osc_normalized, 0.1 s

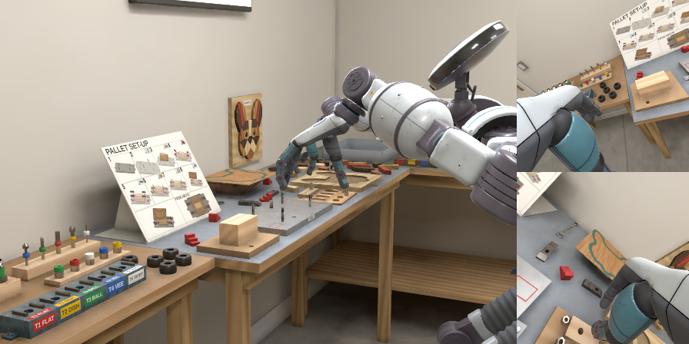R 625 -496 107, -1 -20 -98, 93 -36 6, 12, tips 22 35 154, 23 81 155, 9 54 93. L 572 329 228, 1 0 -100, -100 0 -1, 119, tips 22 14 152, 30 -130 154, 6 -130 154. Base. Camera 542 1976 555, 10 -98 -18, -100 -10 -1

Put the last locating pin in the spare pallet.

[-0.048, -0.114, -0.025, 0.000, 0.005, 0.000, 0.80, 0.000, 0.000, 0.000, 0.000, 0.000, 0.000, 0.000, 0.000, 0.000, 0.000, 0.000, 0.000, 0.000, 0.000, 0.000, -1.00, 0.000, 0.000, 0.000, 0.000, 0.000, 0.000, 0.000, 0.000, 0.000, 0.000, 0.000, 0.000]
